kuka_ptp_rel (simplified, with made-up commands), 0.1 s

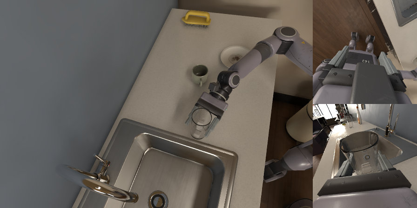R joints 96 90 -94 105 129 -20 138, 530 -398 1026, 86 45 -25, 48 -88 3, 66. L joints 164 -14 -141 48 0 111 -139, 342 -4 1256, 0 0 -100, 0 -100 0, 94. Torso joints 292. Camera 680 -204 1651, -8 -49 -87, -90 40 -14

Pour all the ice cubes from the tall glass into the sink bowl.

R: PTP_REL {A1 -0.89, A2 -4.20, A3 0.44, A4 -4.28, A5 -1.46, A6 1.12, A7 -2.34}
R: GRIP(56.4)
